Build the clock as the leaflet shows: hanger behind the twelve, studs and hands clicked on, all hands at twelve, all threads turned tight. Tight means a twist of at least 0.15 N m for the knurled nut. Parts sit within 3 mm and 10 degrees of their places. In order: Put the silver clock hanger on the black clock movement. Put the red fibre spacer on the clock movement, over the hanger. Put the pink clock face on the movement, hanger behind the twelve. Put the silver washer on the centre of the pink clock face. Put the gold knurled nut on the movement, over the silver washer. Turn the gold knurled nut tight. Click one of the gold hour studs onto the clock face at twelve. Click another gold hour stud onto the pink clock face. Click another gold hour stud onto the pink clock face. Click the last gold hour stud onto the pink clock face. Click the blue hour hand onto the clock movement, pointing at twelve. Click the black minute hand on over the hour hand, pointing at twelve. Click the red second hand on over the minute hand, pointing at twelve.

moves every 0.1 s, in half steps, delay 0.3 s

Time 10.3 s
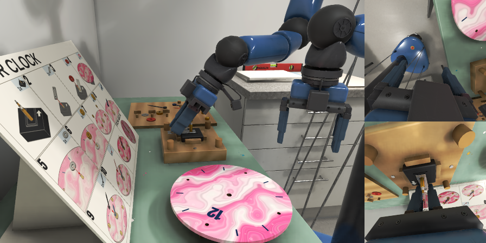C521 R496564398443582492515500401024e587507457 L567560371500600500408500538094e646508372

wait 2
R500482503495504496512
R497464507488512494500
R491454521474530484500
R487454537461546474500
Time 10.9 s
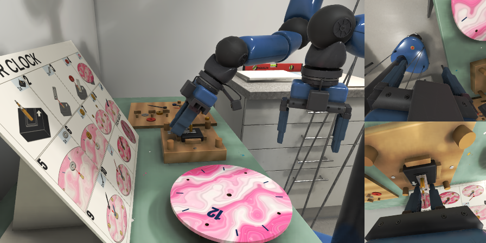C521 R496565398443582492515500401024e587507457 L567560371500600500408500538094e646508372

R484460546453554469500
R481470548451558469500
R479478547451560466500
R480482544451560466500
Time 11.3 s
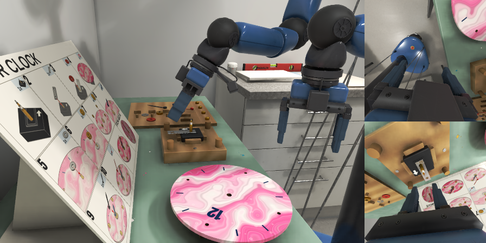C521 R495555402452587487492481402036e586507459 L567560370500600500408500538094e646508372

R480484541449558467500
R480486541448558468500
R479488542448558466500
R477490544448556466500
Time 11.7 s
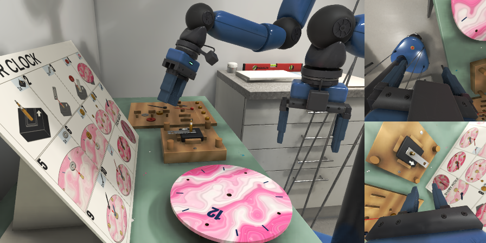C521 R490550413466590472444457429036e581507465 L567560371500600500408500538094e646508372

R475490547447554467500
R475490547444554466500
R472492550445550468500
R471494553450544472500
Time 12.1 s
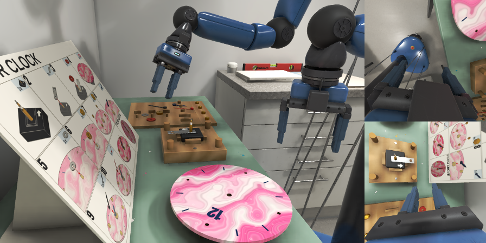C521 R485547422471582451411458481036e579507471 L567560371500600500408500538094e646508372

R473498551458536476500
R475504545467528482500
R483508532479516488500
R491510519489508495500
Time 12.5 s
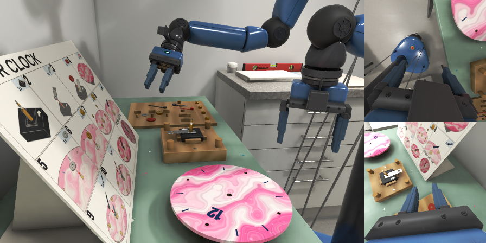C521 R479545434467565432406484529036e578507478 L567560371500600500408500538094e646508372

R496508508
hold
R500498500
hold
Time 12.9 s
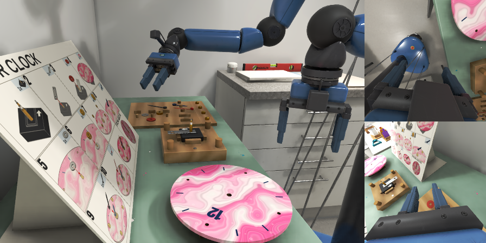C521 R475547441463556426410500544036e576506481 L567560371500600500408500538094e646508372

R500500500
R500510500e500508500 L500508500e502508499
R500524500e500524500 L500524500e502524499
R500538500e500536500 L500540500e503536500
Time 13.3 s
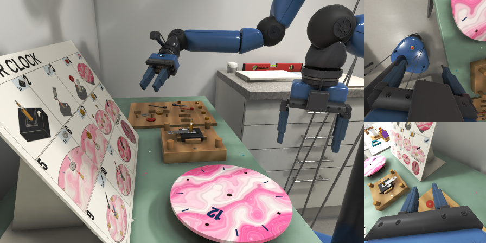C521 R475547441463556426411500545036e576506481 L567560370500600500408500538094e646508372

R500548500e498540501 L500548500e503540500
R500546500e498540501 L500546500e503540500
R500540500e500540500 L500540500e502540499
R500538500e500540500 L500538500e502540499
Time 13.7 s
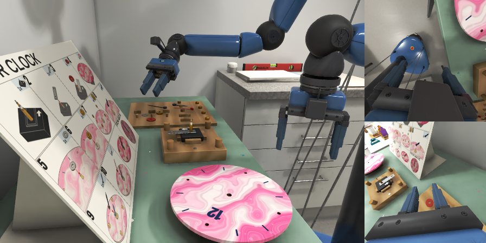C521 R475553441463556426410500545036e576510481 L567565371500600500408500538094e646513372

R500540500e500540500 L500540500e502540499
R500532500e500540500 L500534500e502540499
R500518500e500534500 L500518500e500534500
hold
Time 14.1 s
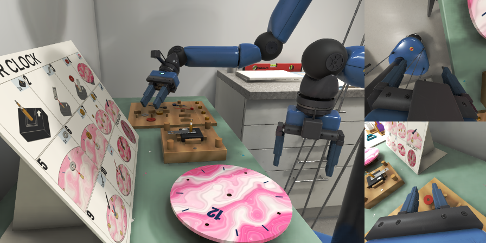C521 R475561441463556426410500545036e576519481 L567574371500600500408500538094e647522372

hold
hold
hold
hold
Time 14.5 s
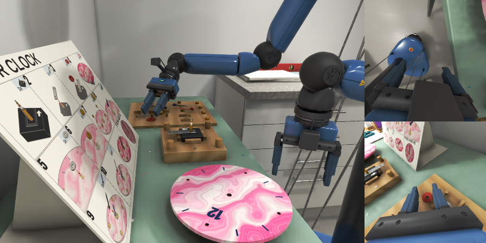C521 R475567441463556426410500545036e576526481 L567580371500600500408500538094e646528372

hold
hold
hold
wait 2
R500512500
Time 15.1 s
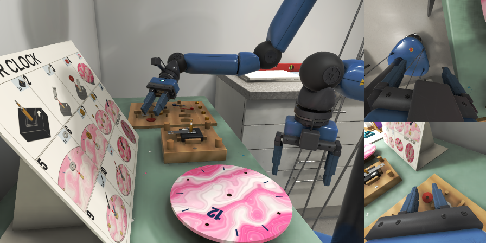C521 R475567441463556426410500545036e576526481 L567580371500600500408500538094e646528372

R501522502
R500524503
R498518501
R500510500
R500506500502500499490
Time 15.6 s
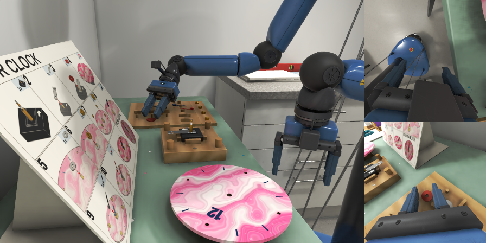C521 R475570442463556426410500545036e576526481 L567580371500600500408500538094e646528372

hold
hold
R502506499500500500500
hold
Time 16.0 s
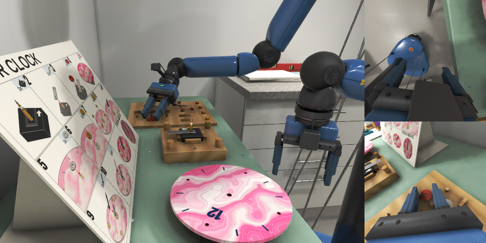C521 R475572442463556426410500544036e575525481 L567580371500600500408500538094e646528372

hold
R500506500502500499497
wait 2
R502490499
R502472496500498500500
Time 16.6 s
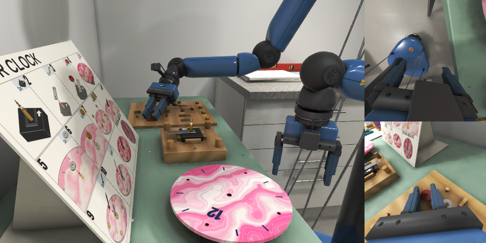C521 R475572442463556426410500544028e575525481 L567580371500600500408500538094e646528372

R510448483500494500500
R524434468500490500500
R537436449500484500500
R547446435500480500500
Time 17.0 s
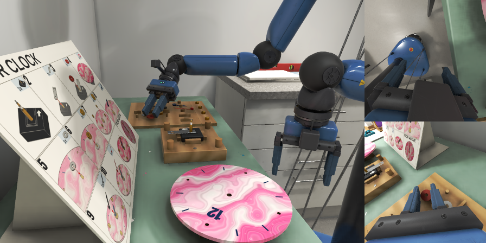C521 R475568441464556425410500543028e575526481 L567580371501600500408500538094e646528372

R552458426500476500500
R555468422500476500500
R558478419499476498500
R558484419499476498500
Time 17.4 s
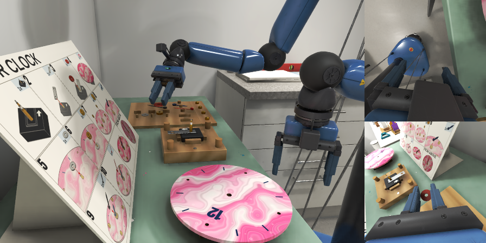C521 R484554429474556422405500532028e578527479 L567580371500600500408500538094e646528372

R556492423500478500500
R552496428498482501500
R541502441497488500500
R531508453499492498500
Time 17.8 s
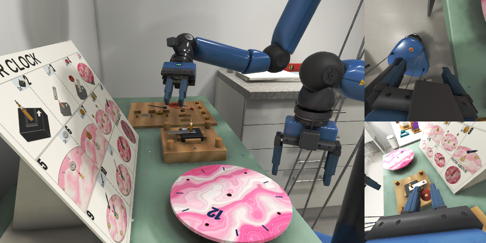C521 R496550411489556418401500514028e581528474 L567580371500600500408500538094e646528372

R519510472500494500500
R511510485
R505508494
hold
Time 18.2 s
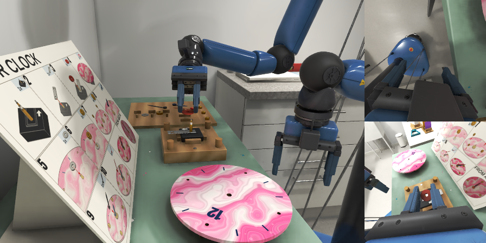C521 R505551399496556417400500505028e583528471 L567580370500600500408500538094e646528372

hold
hold
R500500500
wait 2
R502508496
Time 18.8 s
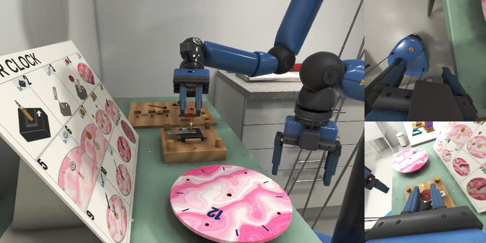C521 R506552398496556417400500505028e584528471 L567580371500600500408500538094e646528372

R505518494
R504524495
R502528499
R500528500
R500526500
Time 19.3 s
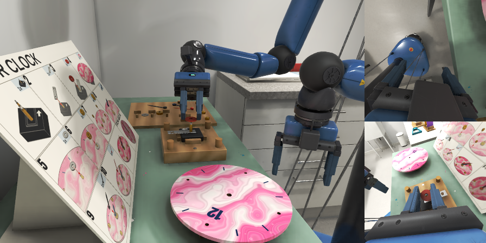C521 R507555397496556417400500504028e584528470 L567580371500600500408500538094e646528372

R498518501
R500514500
hold
R501502502
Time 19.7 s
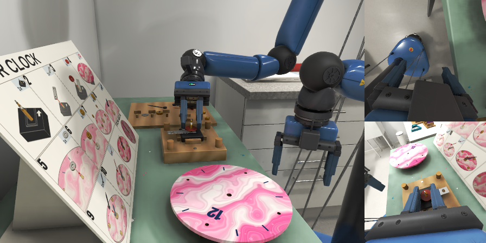C521 R507561397496556417400500505028e585529471 L567580371500600500408500538094e646528372

hold
hold
R500502500500500500508
hold
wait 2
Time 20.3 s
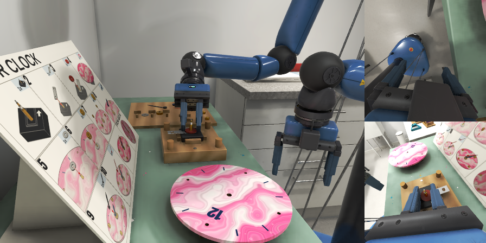C521 R507562397496556417400500505028e585529471 L567580370500600500408500538094e646528372

hold
hold
R500484500 L495498496490508500460
R500466500 L493498490476518497460
R498454501 L488496484461530494460
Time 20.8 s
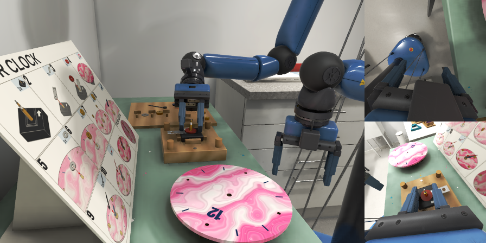C521 R507562397496555417400500505036e585529471 L567580371500600500408500538094e646528372

R496452505502500499495 L485492479449540490500
R488466518 L485490479440548489500
R476486535504500499500 L483488480439554490460
R464498556507500500500 L482488481439556490460
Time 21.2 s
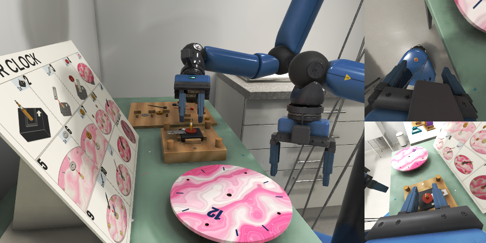C521 R507555397496556417400500505036e585529471 L565579368502597477416514552086e643529368

R452504574512500499500 L483486483440556489470
R446512583514500500500 L482484486440556489500
R443514585517500500500 L481486487439556490500
R443518585519500499500 L479486488440556491500
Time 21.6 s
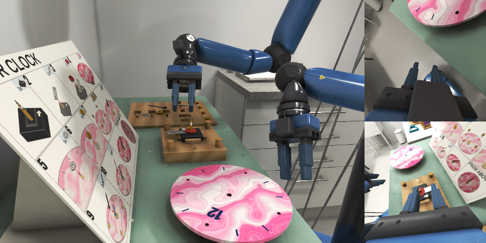C521 R500552407496559420400500505031e580527471 L561577363491577437444549567028e636530362

R443520585520500498500 L479484491441556490500
R445522584522500499500 L478484494441556490500
R446524586520500500500 L478484496441558493500
R448528582517502500500 L477486499442554495500
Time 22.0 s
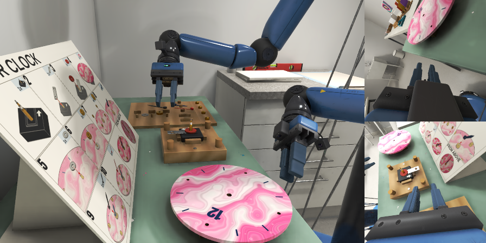C521 R487556425497569428400500505031e570523475 L557573361464544418477581553020e634530356

R452528574514502500500 L477488499448548496500
R462528560512500499500 L475490496460536496500
R471526545509500499500 L476494490474524499500
R481524528506500501500 L479496488487512499500
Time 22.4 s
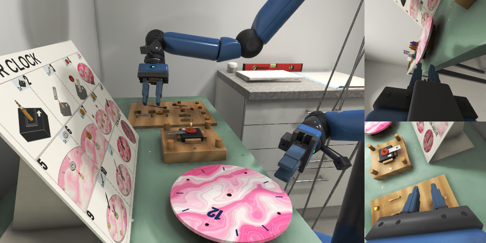C521 R475562444497579438400500505031e558516479 L552570360432511428498599517020e636528348

R492518513 L483500490496504501500
R498510504 L488500494
R498502501
R500500500
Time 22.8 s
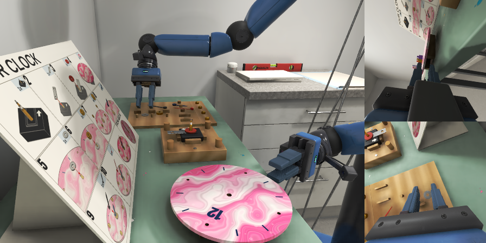C521 R469567452498582442400500505031e550510482 L547569358421501438501600500020e642526348

hold
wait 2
L489498491
L477498482
L472500478
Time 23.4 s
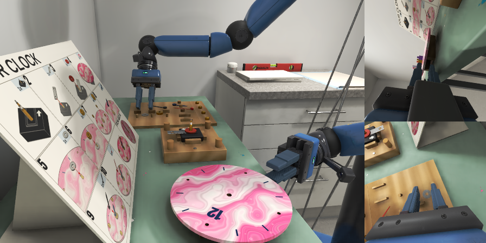C521 R469568453497582443400500505031e550509482 L546569358421500438500600500020e643526349

L472500478
L475500479
L480500482
L487500489
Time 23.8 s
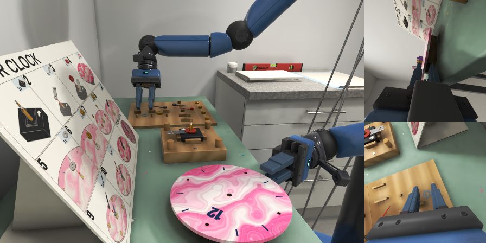C521 R469568453497582443400500505031e550509482 L540569354421500438500600500020e645527354

hold
hold
L501500502500500500480
hold
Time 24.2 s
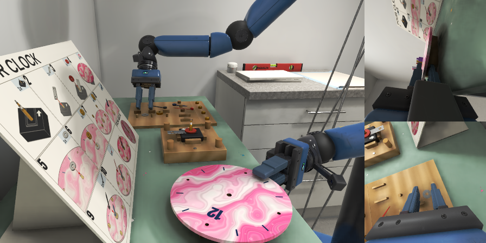C521 R469568453497582442400500505031e550509482 L537569350421500438500600500020e645527359

hold
hold
hold
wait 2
L502502499502500499500
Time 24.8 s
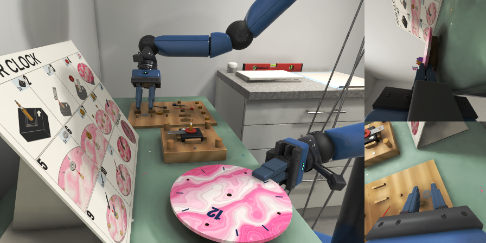C521 R469568453497582442400500505031e550509482 L537569351421500438500600500006e645527359

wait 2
L500484500
L500464503
L497440512
L496428525498502501500
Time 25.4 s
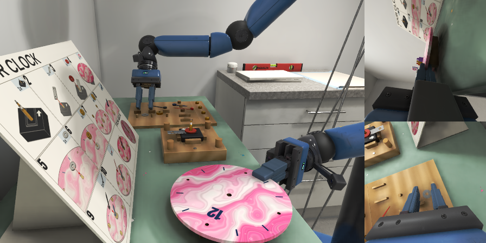C521 R469568453497582442400500505031e550509482 L537569351421500438500600500005e645527359

L488430545498508501500
L484440560500518503500
L479454574500534503500
L478468580498550501500
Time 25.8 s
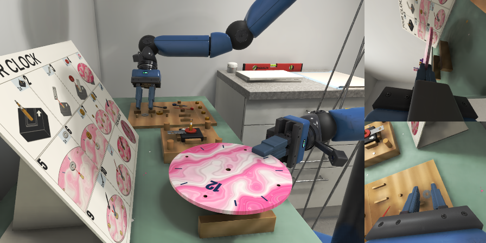C521 R469568453497582442400500505031e550509482 L536556355420502439502600501005e648526356

L479480581500558503500
L483488579500558503500
L484496578500556503500
L485504572500552503500
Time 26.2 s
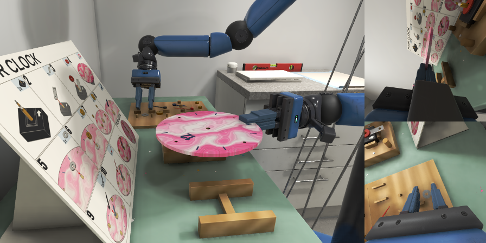C521 R469568453497582442400500505031e550509482 L531547371406501465501600500005e650524350

L490514559500540500500
L493520545499530498500
L494522533500522500500
L497524524500516500500
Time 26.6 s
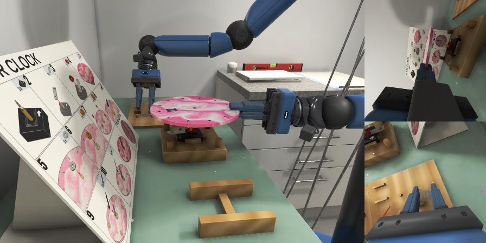C521 R469568453497582442400500505031e550509482 L527546388400499505499600500005e656522355

L498522514500510500500
L499518508500506500500
L501510504500502500500
L500504500
